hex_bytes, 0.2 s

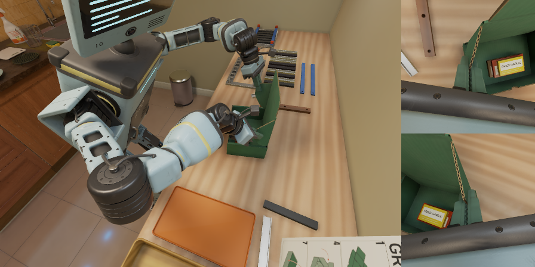R 171 517 438, 73 65 21, 27 1 -96, 2. L 223 501 692, 35 90 -25, -58 0 -82, 2. Base. Camera 677, -5 75 66, 100 7 0

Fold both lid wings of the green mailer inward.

8177CA83C6A2843910FF383283382A8C7848696FFF800800800
